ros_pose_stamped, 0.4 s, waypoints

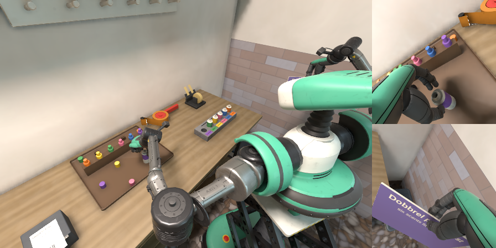R 395 -394 342, 0 0 -100, 94 -33 0, 0, tips 15 39 124, 25 52 125, 7 52 125, -10 43 56, -22 42 51. L 415 534 80, 4 -3 -100, -83 -55 -2, 39, tips 15 -21 124, 23 -74 125, 6 -76 125, -10 -40 66, -21 -39 59. Base. Camera -177 538 717, 72 -27 -63, -34 -94 2
right_pose: {position: {x: 0.3949, y: -0.3942, z: 0.3424}, orientation: {x: 0.817, y: 0.577, z: 0.000, w: 0.001}}
right_gripper: {position: 0.0000}
right_thumb: {thumb_x: 0.0154, thumb_y: 0.0390, thumb_z: 0.1240}
right_index: {index_x: 0.0248, index_y: 0.0520, index_z: 0.1255}
right_middle: {middle_x: 0.0065, middle_y: 0.0522, middle_z: 0.1253}
right_ring: {ring_x: -0.0101, ring_y: 0.0431, ring_z: 0.0559}
right_little: {little_x: -0.0218, little_y: 0.0416, little_z: 0.0508}
left_pose: {position: {x: 0.4152, y: 0.5345, z: 0.0799}, orientation: {x: 0.881, y: -0.473, z: 0.024, w: 0.003}}
left_gripper: {position: 0.0393}
left_thumb: {thumb_x: 0.0152, thumb_y: -0.0207, thumb_z: 0.1241}
left_index: {index_x: 0.0232, index_y: -0.0742, index_z: 0.1252}
left_middle: {middle_x: 0.0061, middle_y: -0.0758, middle_z: 0.1251}
left_ring: {ring_x: -0.0099, ring_y: -0.0401, ring_z: 0.0659}
left_little: {little_x: -0.0214, little_y: -0.0390, little_z: 0.0595}
base: {forward: 0.0000, left: 0.0000, turn_left: 0.000}

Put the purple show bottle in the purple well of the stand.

right_pose: {position: {x: 0.3949, y: -0.3942, z: 0.3426}, orientation: {x: 0.817, y: 0.577, z: 0.000, w: 0.001}}
right_thumb: {thumb_x: 0.0174, thumb_y: 0.0580, thumb_z: 0.1170}
right_index: {index_x: 0.0220, index_y: 0.0433, index_z: 0.1218}
right_middle: {middle_x: 0.0054, middle_y: 0.0424, middle_z: 0.1203}
right_ring: {ring_x: -0.0104, ring_y: 0.0425, ring_z: 0.0562}
right_little: {little_x: -0.0215, little_y: 0.0416, little_z: 0.0508}
left_pose: {position: {x: 0.4154, y: 0.5344, z: 0.0723}, orientation: {x: 0.881, y: -0.472, z: 0.024, w: 0.003}}
left_gripper: {position: 0.0279}
left_thumb: {thumb_x: 0.0153, thumb_y: -0.0256, thumb_z: 0.1242}
left_index: {index_x: 0.0232, index_y: -0.0662, index_z: 0.1254}
left_middle: {middle_x: 0.0062, middle_y: -0.0688, middle_z: 0.1249}
left_ring: {ring_x: -0.0100, ring_y: -0.0401, ring_z: 0.0659}
left_little: {little_x: -0.0210, little_y: -0.0389, little_z: 0.0598}
base: {forward: 0.0000, left: -0.0002, turn_left: 0.000}
